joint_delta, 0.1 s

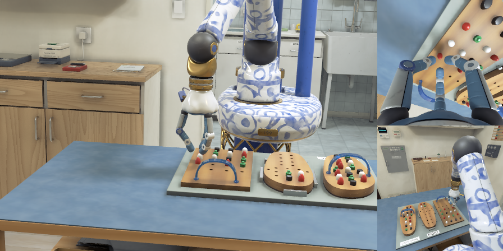R joints 2 39 -19 97 17 46 -127, 531 -136 869, 1 0 -100, -15 99 0, 21, tips 0 -19 147, 16 9 147, -16 9 147. Torso joints 516. Base. Camera 1938 19 1269, -96 -13 -24, -14 99 3

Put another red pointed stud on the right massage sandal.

R501504502502502493500499t500500500i500500500m500500500
